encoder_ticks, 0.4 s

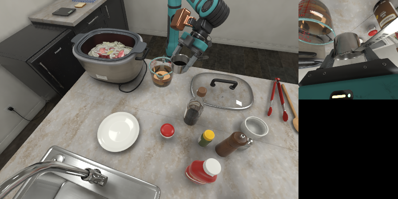R joints -27 -13 102 -38 74 69, 585 119 205, 53 -40 -75, 59 80 0, 78. Camera 1069 170 611, -53 -23 -82, -32 94 -6
1739,1895,3213,1611,2885,2833,78

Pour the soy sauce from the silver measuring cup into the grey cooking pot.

1930,1812,3223,1773,2758,2474,70
